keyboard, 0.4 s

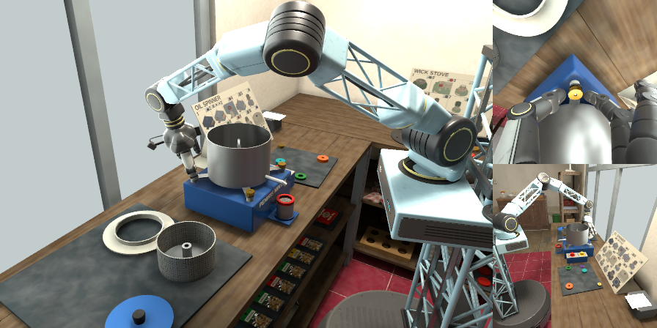R -167 604 1111, 23 96 14, -23 -9 97, 33, tips 0 -29 176, 30 110 168, 0 27 178, -30 110 168. Base. Camera 755, 1 46 89, 100 -1 0

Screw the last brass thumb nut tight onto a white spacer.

> a2 r37 w22 e4 j1 z2 index 0 9 -7 ring 0 8 -7
